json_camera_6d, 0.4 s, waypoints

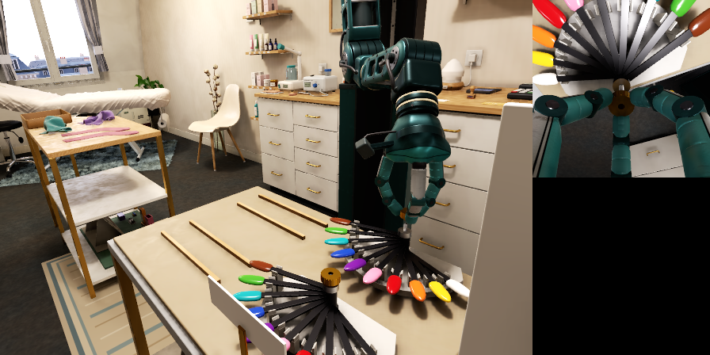R 238 54 568, 7 93 35, 22 -36 91, 21, tips 0 -19 152, 16 9 152, -16 9 152. Base. Camera 377, -6 -93 -35
{"arm": {"position": [0.238, 0.054, 0.568], "rotation": [-0.974, -0.016, 0.225, 0.216, -0.361, 0.907], "gripper": 0.021, "thumb": [0.000, -0.019, 0.152], "index": [0.016, 0.009, 0.152], "middle": [-0.016, 0.009, 0.152]}, "base": [0.000, 0.000, 0.000]}

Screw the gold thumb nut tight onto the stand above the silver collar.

{"arm": {"position": [0.234, 0.059, 0.569], "rotation": [-0.974, -0.016, 0.225, 0.216, -0.359, 0.908], "gripper": 0.006, "thumb": [0.000, -0.014, 0.150], "index": [0.009, 0.005, 0.149], "middle": [-0.009, 0.005, 0.149]}, "base": [0.000, 0.000, 0.000]}
